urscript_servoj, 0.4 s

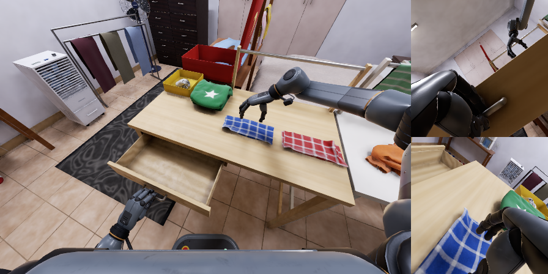R joints 77 66 -95 67 -35 55 107, 633 -221 855, -6 2 -100, 37 93 0, 72, tips 17 2 124, 28 91 125, 6 91 125, -17 92 121. L joints -52 18 -11 108 -25 44 29, 315 217 702, 74 -36 -57, -52 23 -82, 3, tips 17 -34 122, 24 -54 123, 6 -54 123, -13 -54 121. Torso joints 560. Base. Head 0 50. Camera 129 0 1310, 64 0 -77, 0 -100 0
servoj([1.3477, 1.1473, -1.6551, 1.1623, -0.6178, 0.9614, 1.8610]) # right
rq_move(62) # right
set_thumb([0.017, 0.002, 0.124]) # right
set_index([0.028, 0.091, 0.125]) # right
set_middle([0.006, 0.091, 0.125]) # right
set_ring([-0.017, 0.092, 0.121]) # right
servoj([-0.9155, 0.3130, -0.1997, 1.8889, -0.4348, 0.7684, 0.5047]) # left
rq_move(246) # left
set_thumb([0.017, -0.034, 0.122]) # left
set_index([0.024, -0.054, 0.123]) # left
set_middle([0.006, -0.054, 0.123]) # left
set_ring([-0.013, -0.054, 0.121]) # left
set_torso([0.560])
set_base([0.000, 0.000, 0.0000])
set_head([-0.0006, 0.8724])

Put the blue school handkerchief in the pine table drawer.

servoj([1.3306, 1.1433, -1.6543, 1.1676, -0.6186, 0.9427, 1.8534]) # right
rq_move(60) # right
set_index([0.027, 0.092, 0.125]) # right
set_middle([0.006, 0.092, 0.125]) # right
set_ring([-0.016, 0.092, 0.121]) # right
servoj([-0.9217, 0.3122, -0.1985, 1.8915, -0.4334, 0.7667, 0.5061]) # left
rq_move(255) # left
set_thumb([0.022, -0.063, 0.109]) # left
set_index([0.023, -0.039, 0.116]) # left
set_middle([0.006, -0.047, 0.119]) # left
set_ring([-0.013, -0.048, 0.118]) # left
